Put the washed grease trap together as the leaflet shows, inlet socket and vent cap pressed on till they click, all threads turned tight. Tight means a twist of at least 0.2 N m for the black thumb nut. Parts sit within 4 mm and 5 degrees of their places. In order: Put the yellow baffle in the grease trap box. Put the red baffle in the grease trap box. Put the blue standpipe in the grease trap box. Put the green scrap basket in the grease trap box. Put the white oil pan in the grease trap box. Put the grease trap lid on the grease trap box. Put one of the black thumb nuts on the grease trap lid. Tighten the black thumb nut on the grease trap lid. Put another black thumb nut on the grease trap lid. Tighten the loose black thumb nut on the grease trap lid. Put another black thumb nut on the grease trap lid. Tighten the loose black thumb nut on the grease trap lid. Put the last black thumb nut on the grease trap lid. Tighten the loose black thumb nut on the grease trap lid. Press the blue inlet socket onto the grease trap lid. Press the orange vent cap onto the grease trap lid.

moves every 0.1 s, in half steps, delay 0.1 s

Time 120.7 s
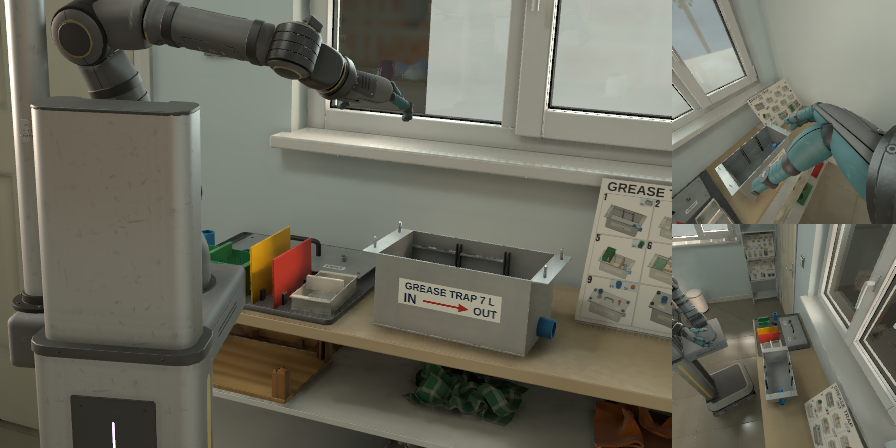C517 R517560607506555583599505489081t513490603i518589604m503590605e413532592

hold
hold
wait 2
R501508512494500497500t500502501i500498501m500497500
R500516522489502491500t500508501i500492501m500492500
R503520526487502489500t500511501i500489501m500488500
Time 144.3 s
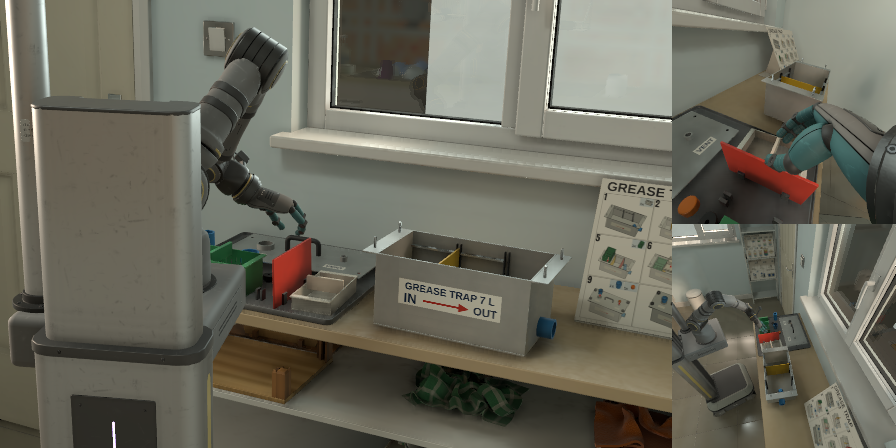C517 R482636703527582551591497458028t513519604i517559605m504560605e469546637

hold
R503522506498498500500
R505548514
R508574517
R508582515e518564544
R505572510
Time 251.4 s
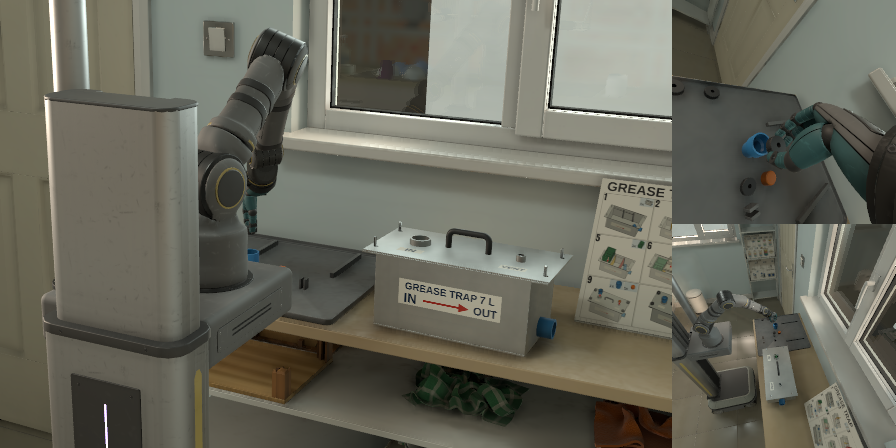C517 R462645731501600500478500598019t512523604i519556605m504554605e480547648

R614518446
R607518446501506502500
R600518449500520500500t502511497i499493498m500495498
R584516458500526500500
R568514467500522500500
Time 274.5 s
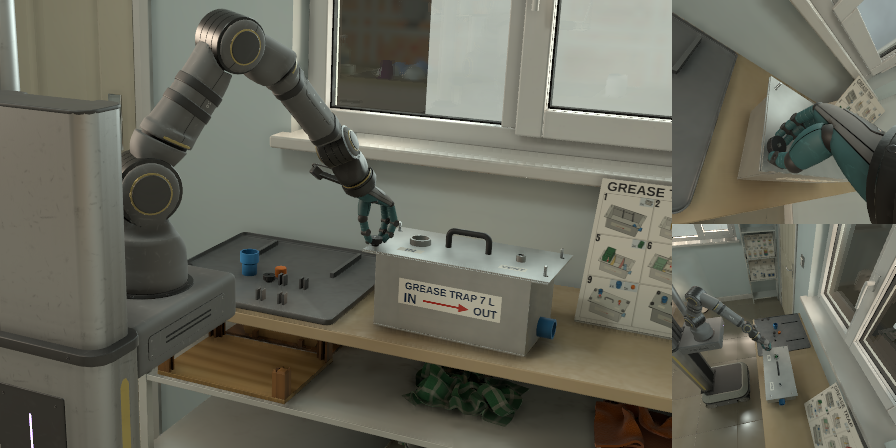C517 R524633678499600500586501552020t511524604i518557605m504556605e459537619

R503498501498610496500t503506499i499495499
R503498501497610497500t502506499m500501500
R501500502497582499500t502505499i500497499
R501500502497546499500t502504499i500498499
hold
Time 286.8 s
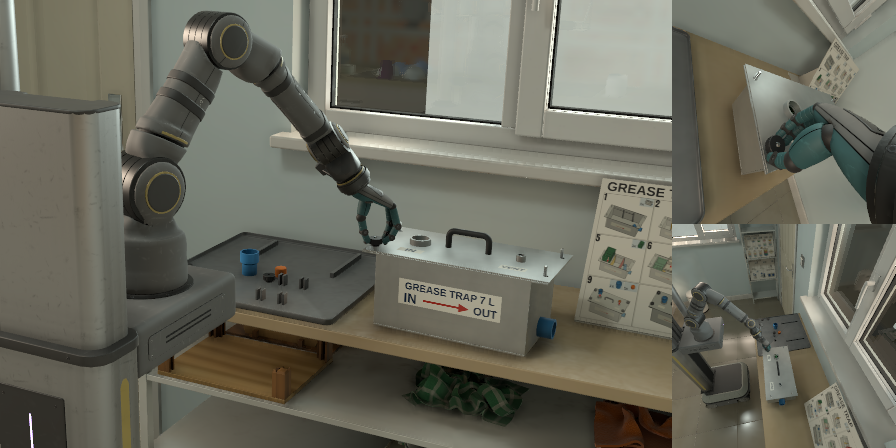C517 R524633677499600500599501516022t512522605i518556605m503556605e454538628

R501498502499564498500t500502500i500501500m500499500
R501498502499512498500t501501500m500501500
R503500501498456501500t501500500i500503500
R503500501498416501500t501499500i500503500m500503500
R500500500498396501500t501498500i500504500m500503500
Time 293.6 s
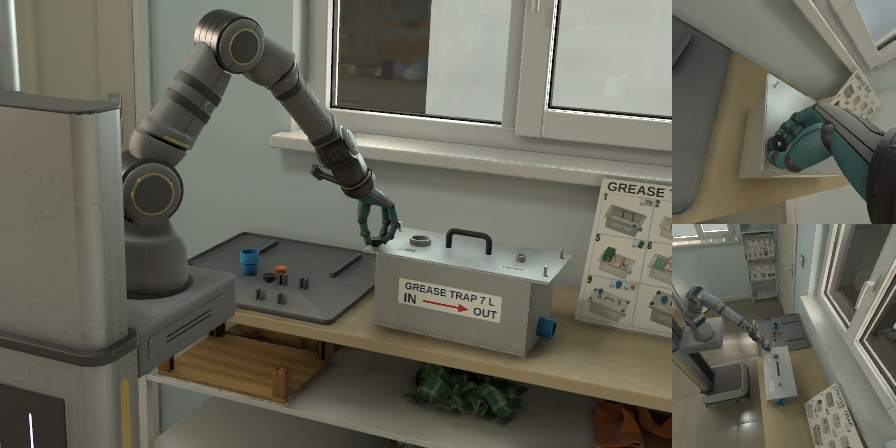C517 R524634678499600500588501547019t512524604i519557605m503555604e460537619

R503496503498610496500
R503498501497610497500t503514496i499490497
R503498501497584497500t501507498i499496499m500499500
R503498501497546499500t500501500i500501500m500501500
R502498499497490499500t501500500i500502500m500502500
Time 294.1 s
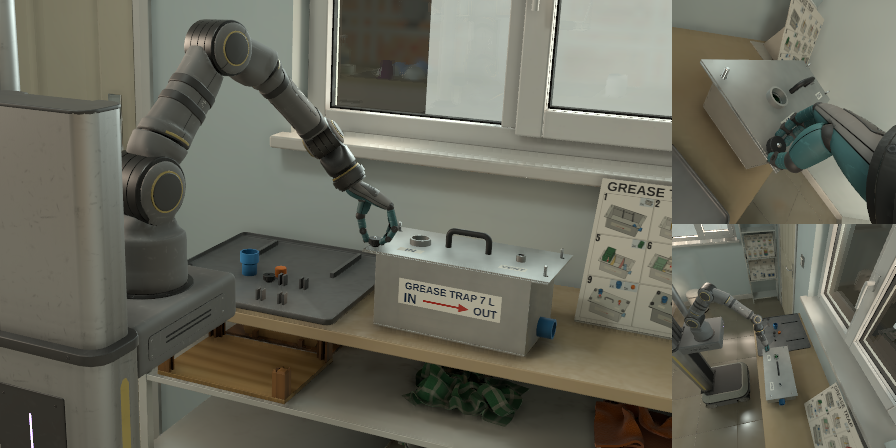C517 R524634678500600500597500475021t511522604i518556605m503555604e454541634

R502498499497440499500t501499500i500503500m500502500
R502500499498404501500t501499499i500503500m500503500
R499502498498392501500i500502500m500502500
R499502498500394500500
R499502498500404500500
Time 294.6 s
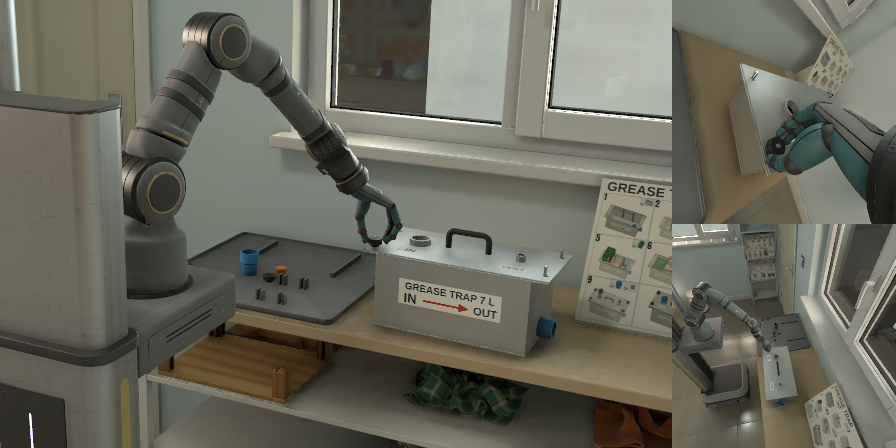C517 R524633678500600499596500527027t512520604i518560605m503558604e454538628

R500502500500412500500t500499500
R502502499501414502500m500501501e589526392
R501500502501414502500t501499501m500502501
R502498504501408502500t501499501i499500500
R502494504503400501500
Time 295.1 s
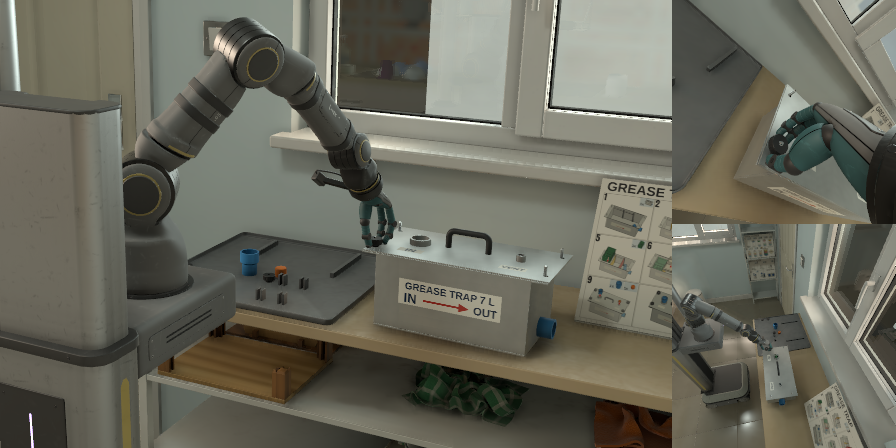C517 R523634678500600498558502582028t512519604i518560605m503559605e469540608

R504492500503394501500
R506492499503390503500
R504496498503404503500t500505500i500496500m501495500
R502498499503440503500
R498500501503492501500t500502500i500498500m500498500
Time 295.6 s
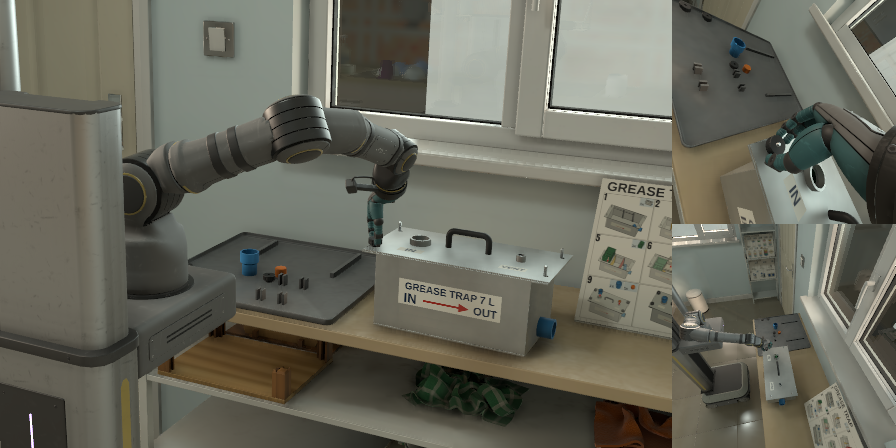C517 R524633678501600499485501599025t513521605i518558605m503558605e488566589

R498500501500548500500t500504499i500498500
R498500501498586501500t501511497i500494498m500499499
R498502501498606501500t502517495i500491497m500497498
R496502502500608500500t503515495
R498500501501602497500t504515495i499490497m500496499e398386613
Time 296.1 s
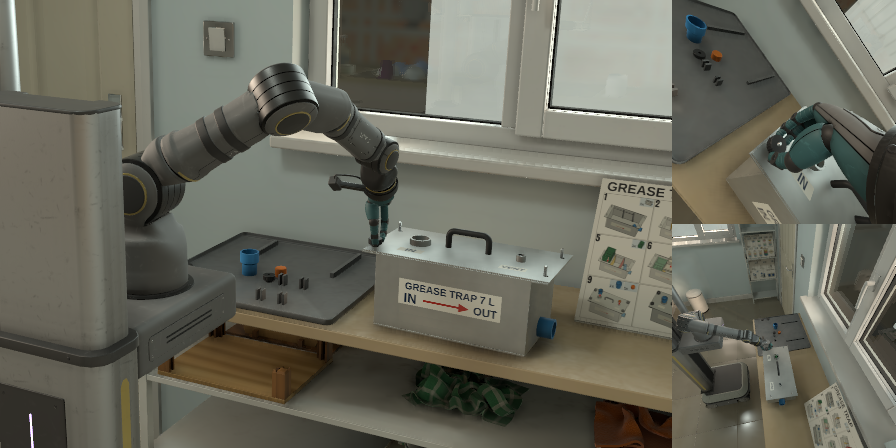C517 R524634678500600498530502595020t511524604i518557605m503556604e483555592

R500498500501594497500t505515496i499490498
R501496502502590499500e398444622
R501496502502588499500e407470612
R502496504501592497500
R502496504498598496500
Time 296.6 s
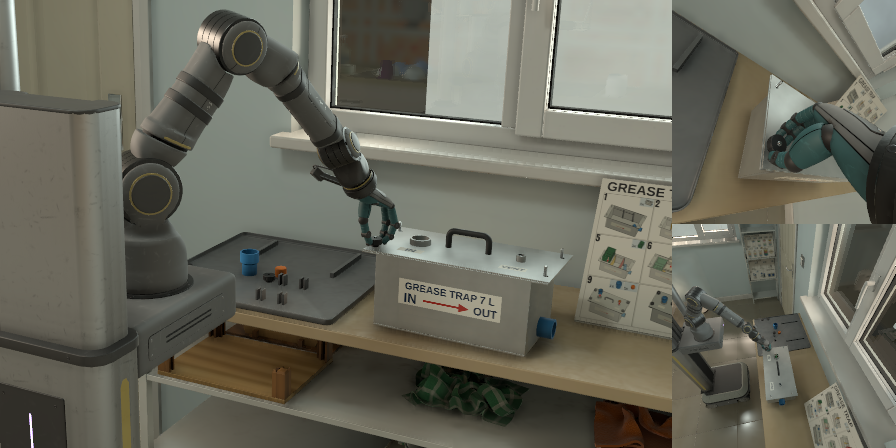C517 R524634677499600500585501552019t512524604i518557605m503555604e462537617

R503496503498606496500
R503496503498612496500
R503496503499600498500t504514496i499491498m500498500
R502498504499564498500t504513496i499493498m500499500
Rt505511497i500494498m501500500
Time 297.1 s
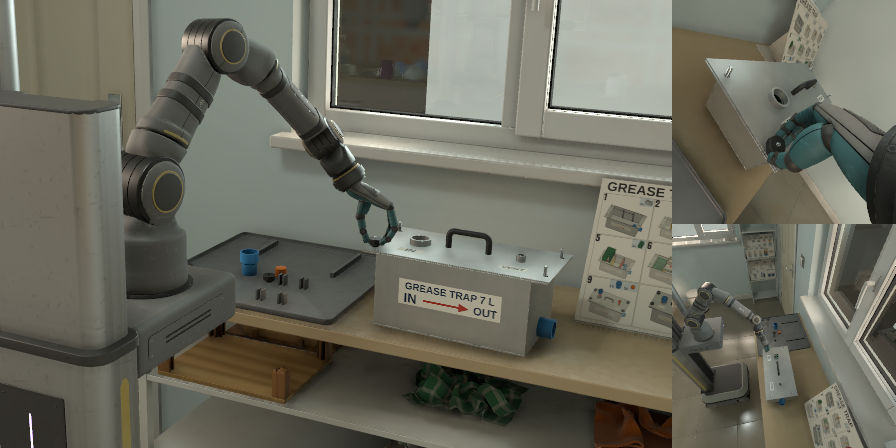C517 R524634678500600500597500477020t511523604i518556605m503554605e453541634

R503498501497508499500t505509498i500495499m500501500
hold
Rt505510498
Rm500499500
hold
Rt503506499i500497499
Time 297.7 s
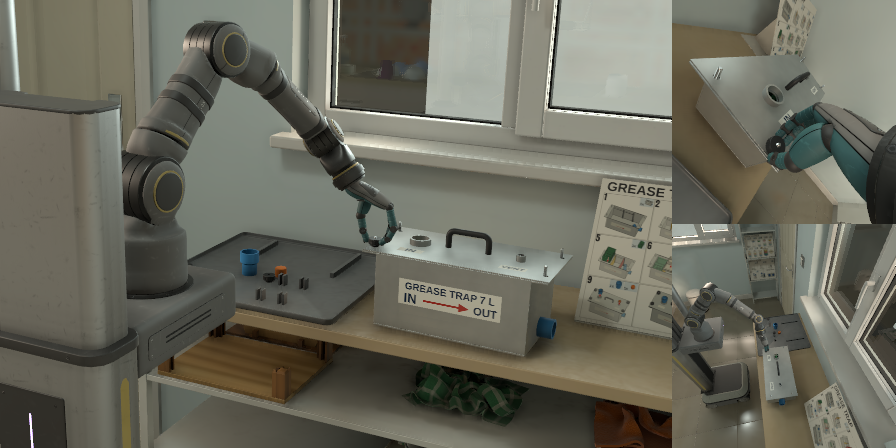C517 R524634678500600499596500471021t511522605i518556605m503555605e453542636

Rt501501500i500499500m500501500
R503498501500484500500t500499500i500501500
R503498501500450500500t500499500i500502500m500502500
R501500502500414500500t501499500i500503500m500503500
R500500500500394500500t501498500i500503500m500504500
R499500498501392502500
R499500498501402502500m500501500
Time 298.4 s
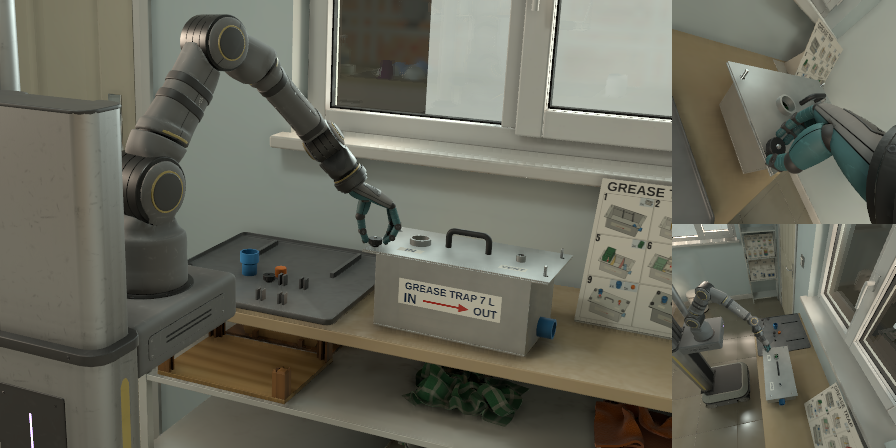C517 R524633678500600499599500512027t511519605i518559605m503558605e453538630

R502502499500410500500
R502502499500414500500m500501500
R500502500500414500500t501500500e597538382
R501496502501412502500
R502494504503404501500
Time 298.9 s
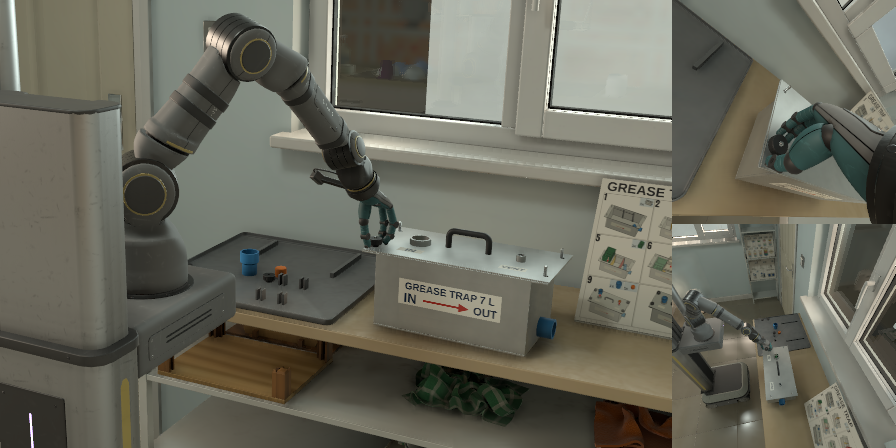C517 R524635678500600498567502574029t512518605i518560605m503560605e468539610

R503492503503396503500
R506490499503390503500
R504494498503394503500t500504500i500497500m500498500
R502498499503426503500t500505500i500495500m500496500
R500500500503468501500m500496501
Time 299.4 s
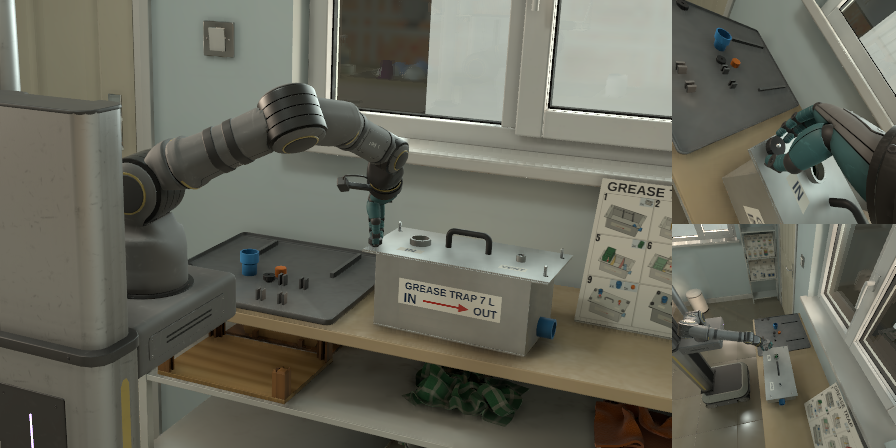C517 R524633678501600498496502600028t512519605i518560605m503560605e488564589

R500500500501528502500t500503499i500499499m500501500
R500500500500572500500t501508498i499496499m500500499
R498502501498602501500t501513497i499493498m500498499
R496502502500608500500t502514496i499490498m501497499
R498502501500604500500t504514496i499490497m501497499
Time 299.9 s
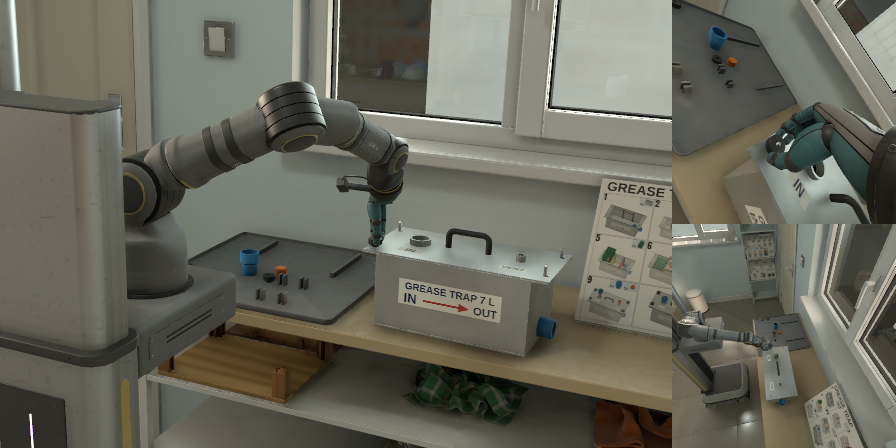C517 R524634678500600499515501599021t511523604i518557605m503557605e484558590

R500500500501598497500t506514496e391400627
R500498500501592497500i499490497m500498499
R501496502501590497500t508513496e399458620
R503496501502590499500
R503496501499596498500
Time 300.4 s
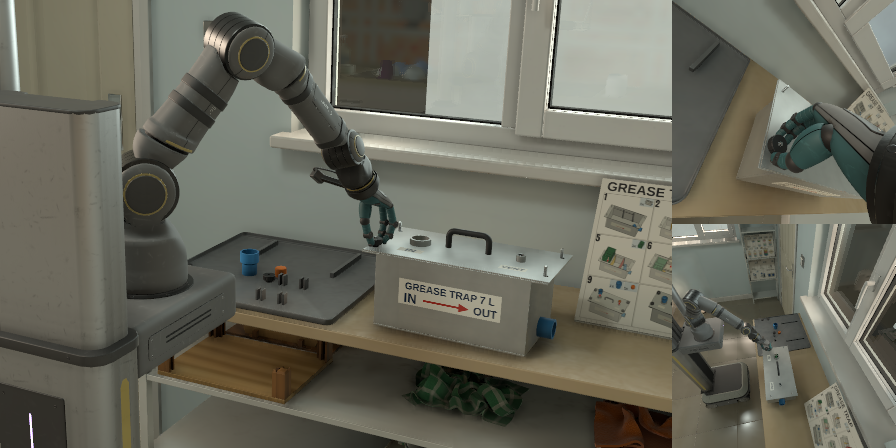C517 R523634678499600499578501562019t508525604i518557605m504557604e463538616

R503496503499604498500
R503496503498610496500t511513496i499489497
R501496506498610496500
R499496509498580496500
Rt513513496i499493498
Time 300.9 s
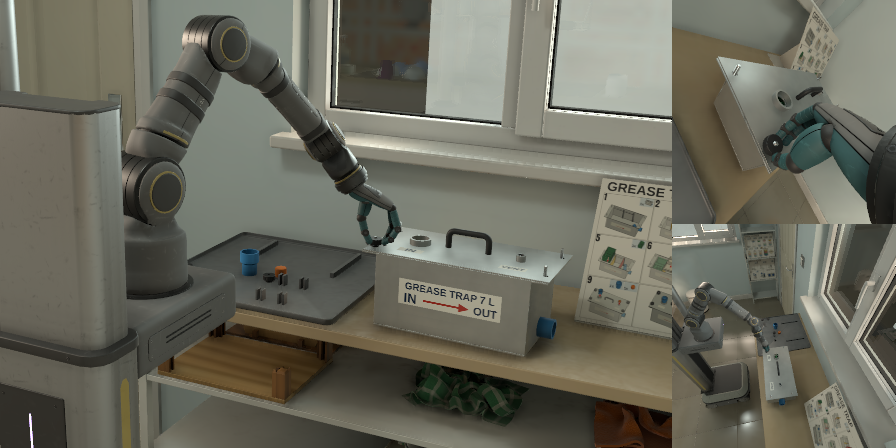C517 R524634676500600500599500489016t507526603i518554604m504555603e454540632

Rt507514497i500492498m500498500
R499498509500502500500i500492498
Rt506512497
Rt507508499i500494499
Rt507505499i500495499m500501501
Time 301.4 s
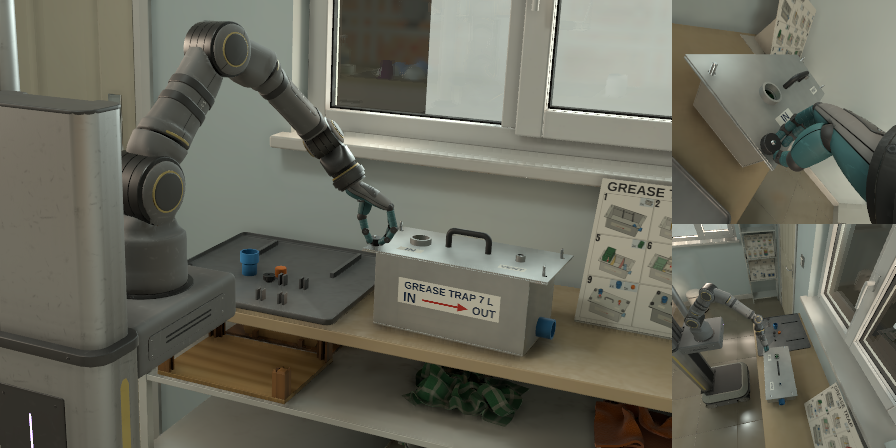C517 R524634677500600500596500471013t506528603i518554605m504553604e454542635

Rt507503500i500496499
Rt506502500i500497499m500502501
Rt506501501i500498500
Rt506500501
Ri500499500
Rt506499500i500501500m500503501
R501500506t506494500i500506500m500507501
Rt505490500i500509500m500509501
Rt504491500i500508500m500507500
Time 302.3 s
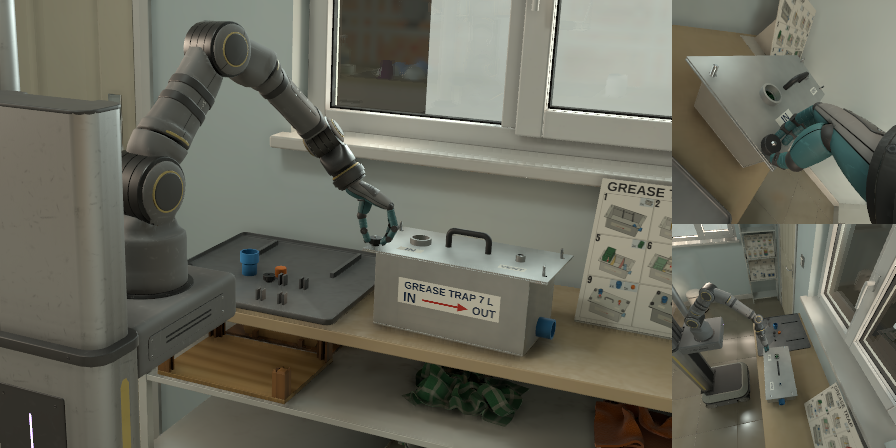C517 R524633678500600500596500471022t509523605i518557606m504558605e454542635

R502502506t503493500
R502504510498498501500t501500500i500499500m500499500
R502504510498476501500t500502500
R502502506500450500500m500498500
R500500500500430500500
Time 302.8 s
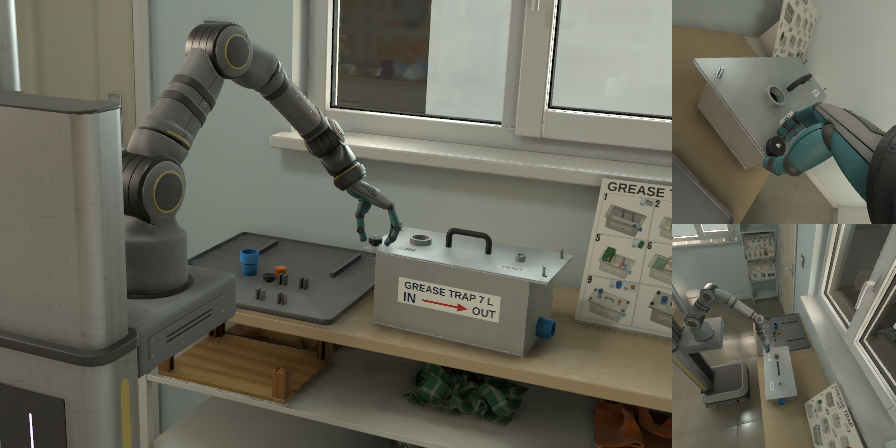C517 R524634679500600499597500474035t513515605i518563606m504563606e454543636

R499500498500424500500
R500500500500422500500
R500498500501424502500t500502500i500496500m500497500
R502498499501446502500t500505500i500494500m500495500
R502498499i500493500m500495500
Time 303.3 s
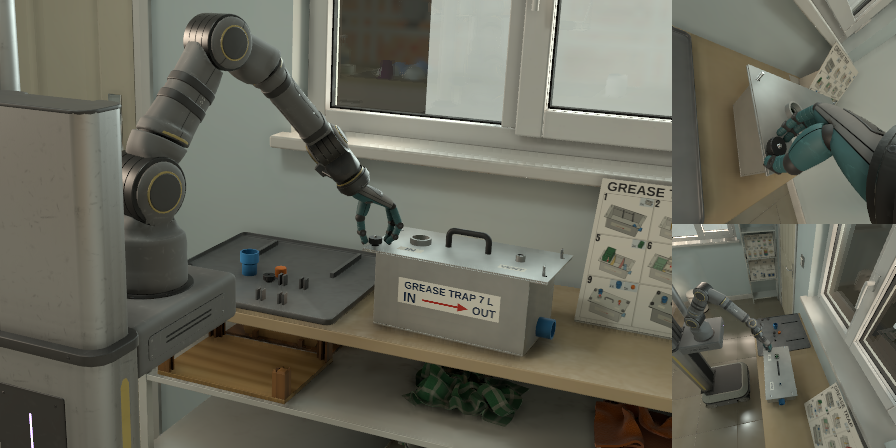C517 R524634679500600499595500531032t513517605i518561606m504562605e455538628

Rt500505500i500493500m500494500
Rt499500500i500493500m500494500
Ri500499500m500494500
Ri500499499m500494500
Rt501508499i499492498m500498499
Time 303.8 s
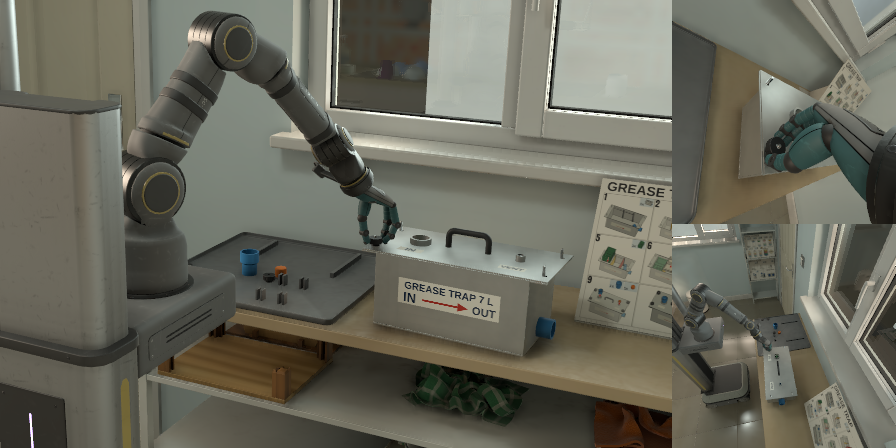C517 R524634679500600499591500541023t512519605i518555606m504553606e457537625

Rt502522494i499482494m500495497
Rt504533487i498475490m500490495
R500500500500502500500t504537483i498473487m500488494
R500500500500516500500t504533486i497476489m501490495
R500500500500530500500t504535483i496474487m501489494
R500500500500542500500
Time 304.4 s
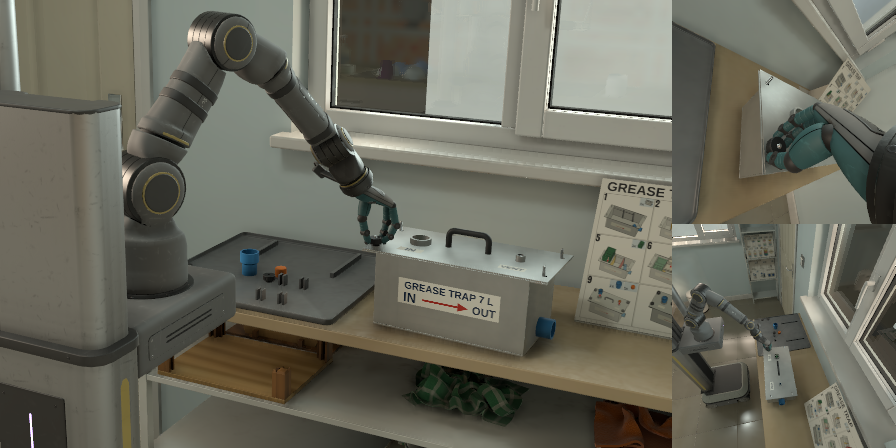C517 R524634679500600499592500539018t512522605i519552606m503551605e457538625

R502500499500546500500t505530487i497478490m501490495
R501500497499546498500t507528489i497479491
R501498497499546498500t509532487i497477490m501488495
R500498500499546498500t510535484i494477489m500486494
R500500500500546500500t510530488i493481491m499489495
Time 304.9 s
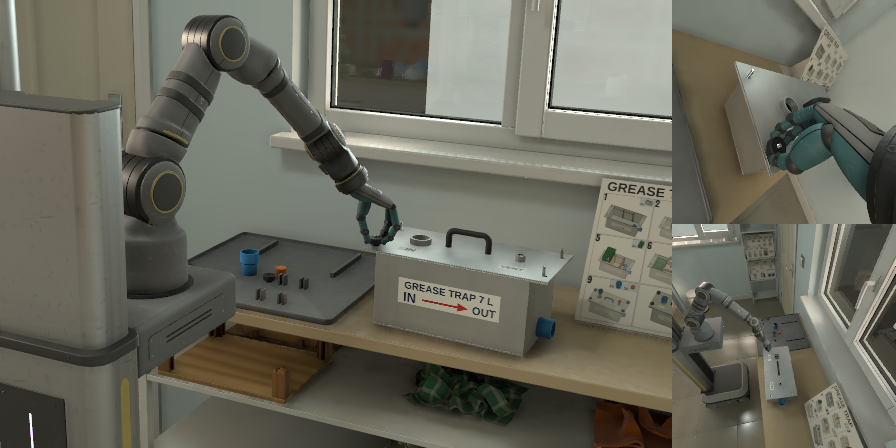C517 R524634679500600499600500506016t508522604i524550605m504553605e453539632

R499500498500546500500t513530488i496478490m500488495e506516519
R499500498500546500500t515533485i498476488m500488494
R500498500500534500500t516536482i498473486m501487494
Rt517536482
hold
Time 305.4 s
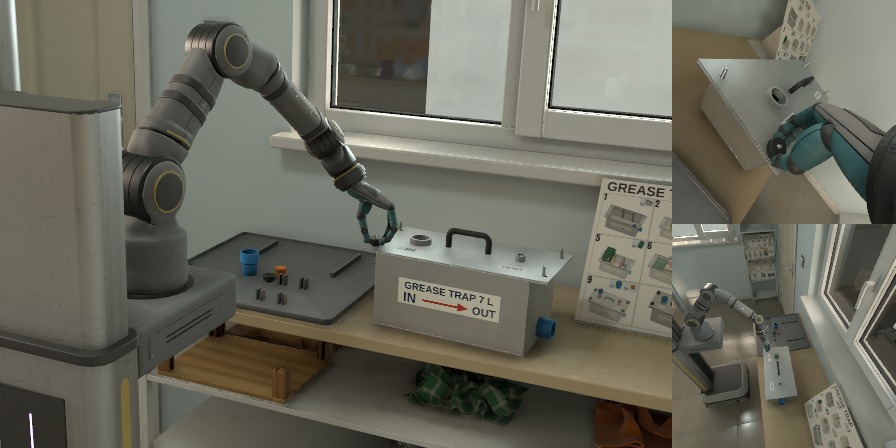C517 R524634679501600500596499473016t505523603i519551606m504551605e454543636

Rt518537481
hold
Rt519537481
hold
Rt516532487i497478490m500490496
Rt507512497i499491497m500496498
Rt500499500i499501500m500501500
Ri498502500m500501500
Rt501498500i499502500m500501500
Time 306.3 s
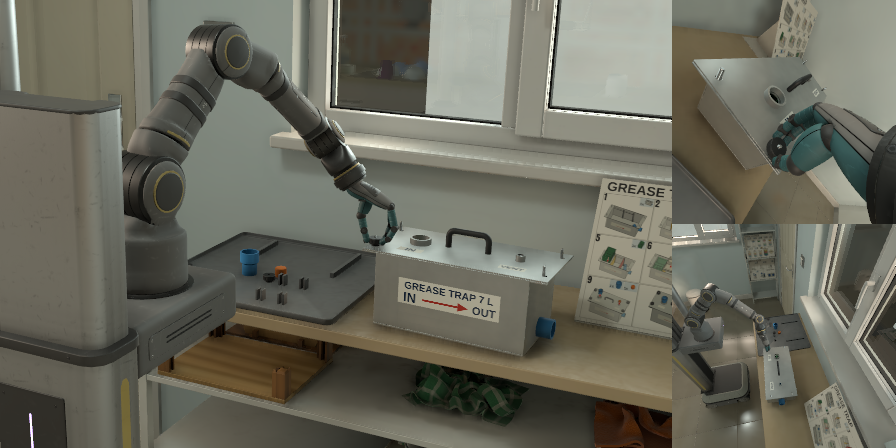C517 R524634679501600500596499471019t503522603i520553606m504554605e454543637

Rt501498500i500502500m500502500
R497500499500498500500t502496500i500505500m500504500
R499500498500476500500t506493500i499509499m500509499
R500500500500450500500t507496501i498507499m500507500
R502498499500430500500t506499501i499503500m499503500
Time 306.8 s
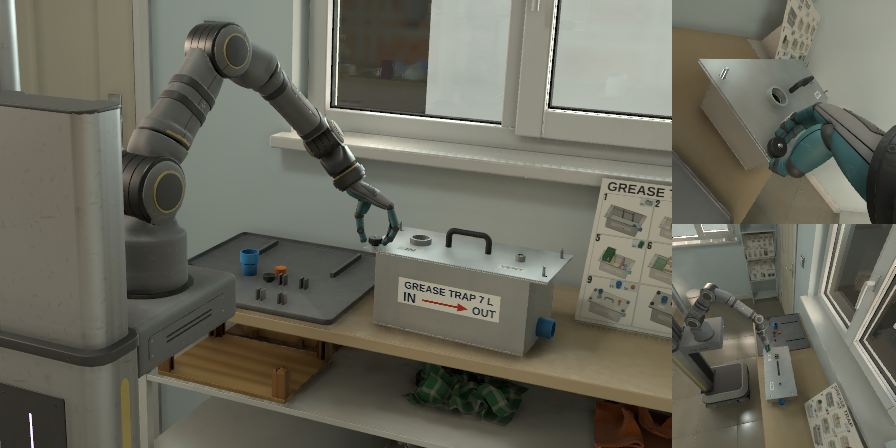C517 R524634679501600500598499479032t507516604i519560606m504560605e454542636

R499500498500424500500i499500500
R499500498501422502500
R500498500501426502500t501503500i500497500m500498500
R502498499500446500500t501506500i500495500m500495500
Ri500495500
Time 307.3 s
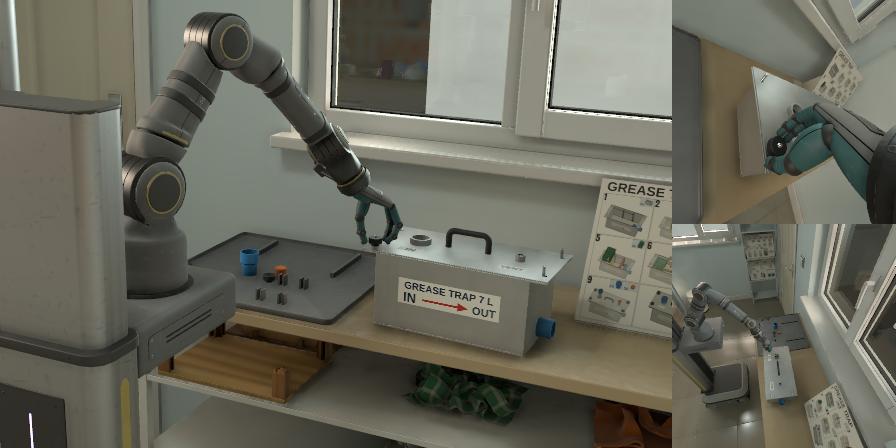C517 R524634679500600500594500535031t512517604i518560605m503561605e455538627

Rt501505500i500494500m500495500
Rt500499500i500494500m500495500
Ri500499500m500495500
Rm500495500
Rt500502500i500497499m500499500
Rt501514497i499488497m500496498
Rt502524493i499483495m500493497
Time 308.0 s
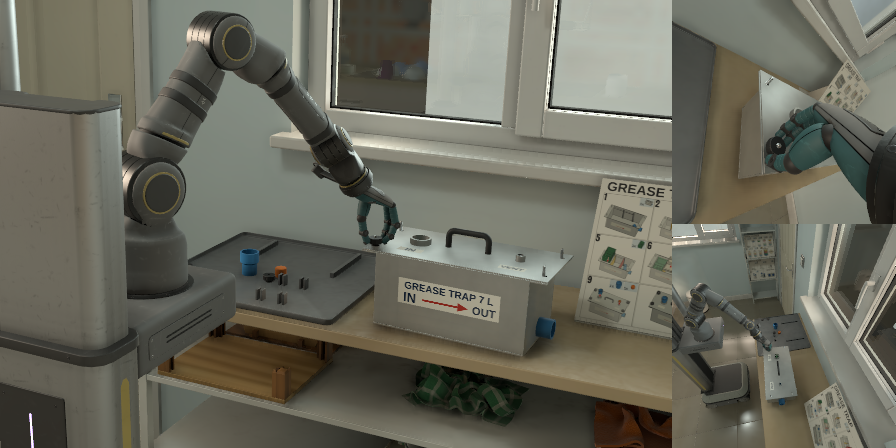C517 R524634679501600500591500542022t512519605i518555606m503553606e456537625

R500500500500504500500t503526491i499481493m501492496
R500498500500516500500t503526490i499481492m501492496
R500498500500530500500
R500500500500542500500
R500500500500546500500
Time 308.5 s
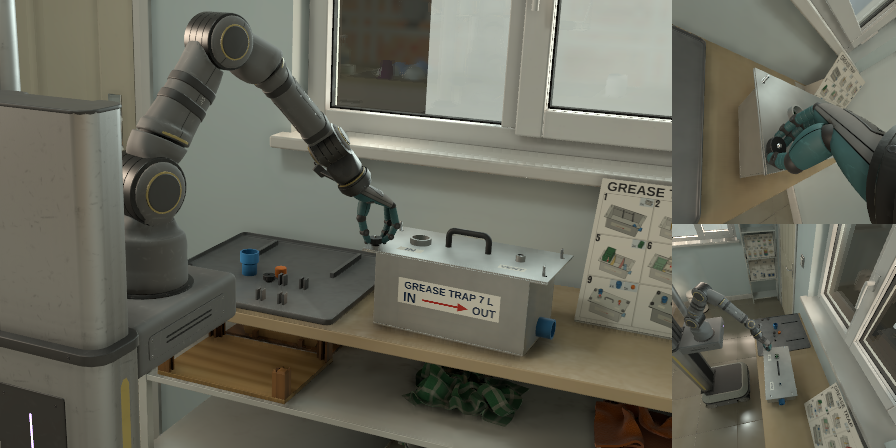C517 R524634679500600500595500531019t511522604i518554605m504553605e455538627

R500498500500546500500t506529488i499479491m500490495
R501498497500546500500t508532486i498477490m500488495
R501498497500546500500t510535483i496477489m500487494
R501498502500546500500
R501498502500546500500t512534484i494477489e507516521
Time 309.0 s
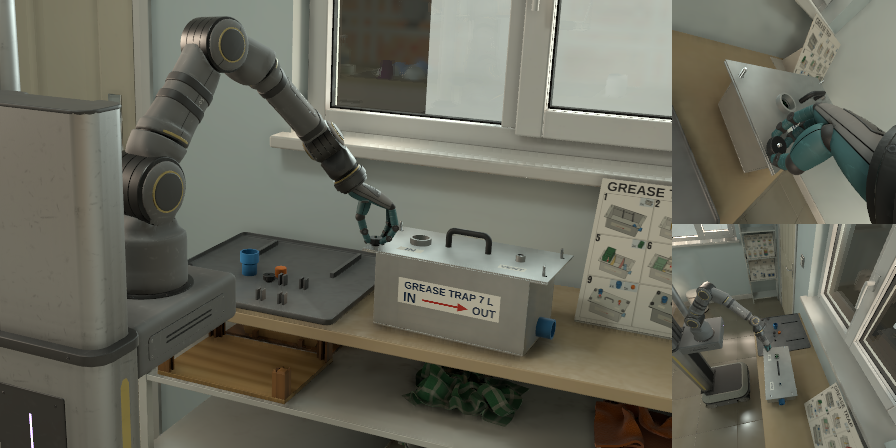C517 R524634679500600500600500496016t506524603i521552605m502552604e453540633

R501498497500546500500
R499498498500534500500t516534483i498476488m502489495
hold
hold
R498498501t518534483
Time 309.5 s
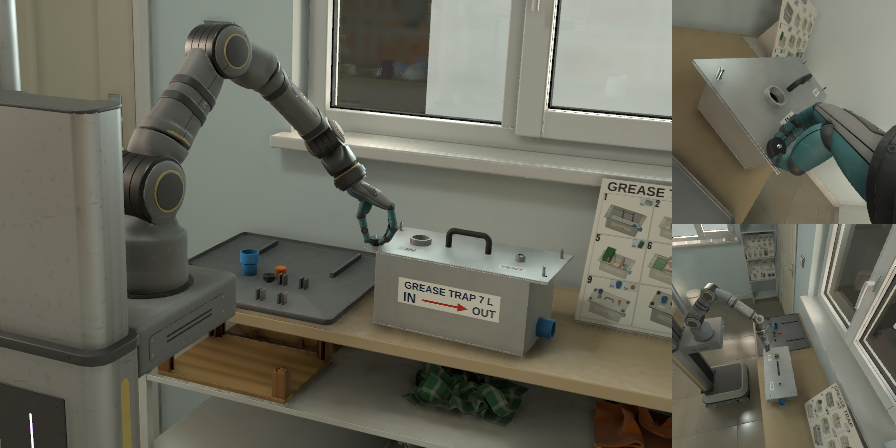C517 R524634679500600500596500471015t504524603i518552605m503551604e454543637

hold
Rt519535482
hold
Rt515530487i499480491m500491496
Rt507512498i499492498m500497499
Rt499500500i499501500m500501500
Rt499498500m500502500
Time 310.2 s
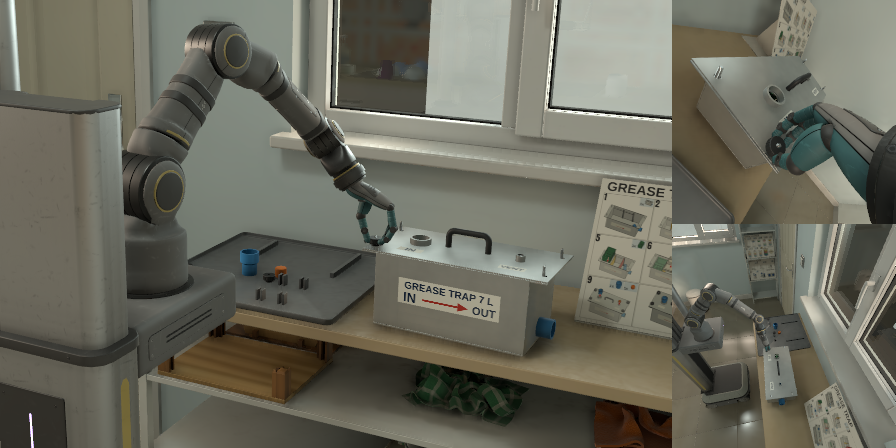C517 R524634679500600500596499471015t505524603i523552605m503551604e454543637

Rt500498500i499502500m500502500
Rt501498500i499502500m500502500
R500500500500496500500t502495500i499504500m500505500
R500500500500476500500t505494500i499507499m501508500
R502500499500450500500t506496501i499506499
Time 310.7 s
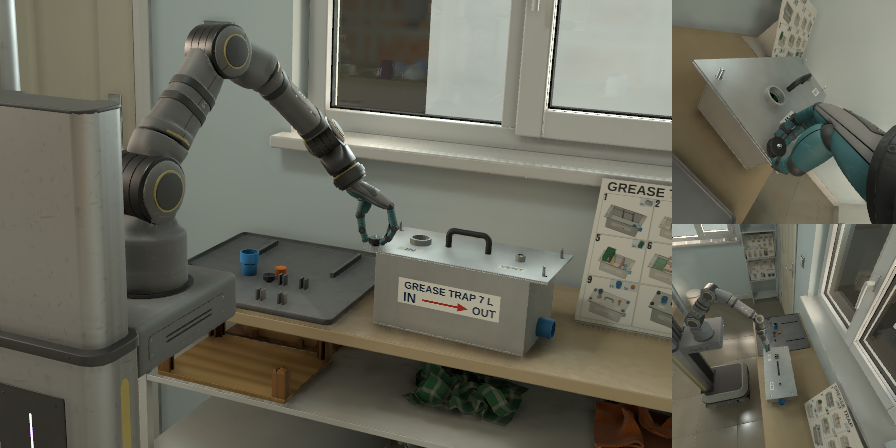C517 R524634679500600500596500471023t504520603i519557606m503556605e454543637

R502498499500430500500t506499501i499503500m500503500
R500500500500422500500
R500500500500422500500
R500498500500426500500t502503500i500498500m500499500
R502498499500448500500t501505500i500495500m500496500
